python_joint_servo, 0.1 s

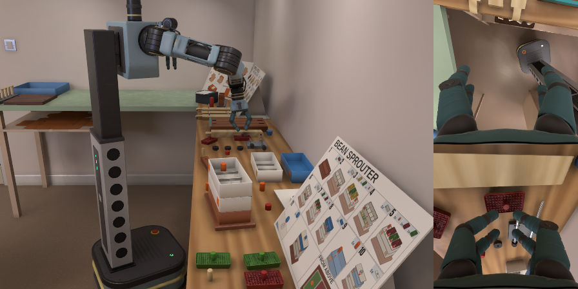R joints 74 44 -102 97 66 -77 87, 469 -232 66, 6 -20 -98, 88 -44 14, 22, tips 19 -19 131, 19 19 131, -19 19 131, -19 -19 131. L joints 34 80 -19 133 94 -107 118, 342 310 302, 0 0 -100, -34 -94 0, 112, tips 19 66 131, 19 -66 131, -19 -66 131, -19 66 131. Torso joints 826. Base. Camera -443 -1601 543, 47 82 -32, 87 -49 1
right.servo_j([1.294, 0.769, -1.784, 1.686, 1.145, -1.341, 1.512])
right.gripper.move(0.022)
right.move_thumb(0.019, -0.019, 0.131)
right.move_index(0.019, 0.019, 0.131)
right.move_middle(-0.019, 0.019, 0.131)
right.move_ring(-0.019, -0.019, 0.131)
left.servo_j([0.592, 1.403, -0.328, 2.321, 1.646, -1.862, 2.059])
left.gripper.move(0.112)
left.move_thumb(0.019, 0.066, 0.131)
left.move_index(0.019, -0.066, 0.131)
left.move_middle(-0.019, -0.066, 0.131)
left.move_ring(-0.019, 0.066, 0.131)
torso.move(0.826)
base.move(0.000, 0.000, 0.000)

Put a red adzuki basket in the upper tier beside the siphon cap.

right.servo_j([1.300, 0.766, -1.800, 1.679, 1.143, -1.326, 1.517])
right.move_middle(-0.019, 0.018, 0.131)
left.servo_j([0.590, 1.403, -0.329, 2.320, 1.645, -1.859, 2.057])
